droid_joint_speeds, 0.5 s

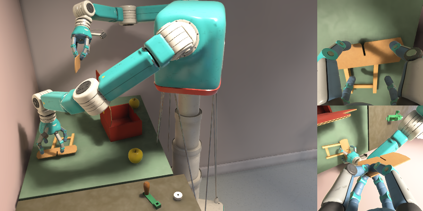R joints 83 16 -57 77 99 -66 5, 434 149 392, -12 66 -74, 45 70 56, 1, tips 0 -7 122, 7 0 123, 0 8 123, -7 0 123. L joints 49 33 -55 57 61 -75 -86, 534 288 44, 0 1 -100, 42 91 1, 95, tips 0 54 123, 54 0 123, 0 -54 123, -54 0 123. Torso joints 563. Base. Camera -93 1146 733, 18 -87 -46, -98 -20 0

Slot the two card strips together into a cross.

[0.00, 0.00, 0.00, 0.00, 0.00, 0.00, 0.00, 1.00, 0.000, 0.000, 0.000, 0.000, 0.000, 0.000, 0.000, 0.000, 0.000, 0.000, 0.000, 0.000, -0.07, 0.01, 0.04, 0.00, -0.03, 0.04, 0.23, 0.24, 0.000, 0.000, 0.000, 0.000, 0.000, 0.000, 0.000, 0.000, 0.000, 0.000, 0.000, 0.000, 0.000, 0.000, 0.000, 0.000]
